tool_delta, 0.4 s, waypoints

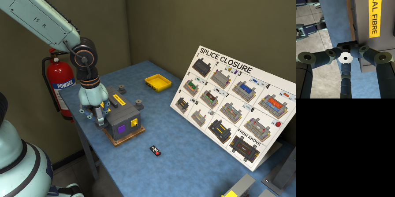R -189 471 511, -1 100 0, 100 1 -7, 19, tips 0 -17 146, 16 8 146, -14 9 146. Base. Camera 581, -1 60 80, 100 2 0

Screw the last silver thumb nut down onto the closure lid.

R500500500500501596485t500512495i484493492m514487490 B500500500
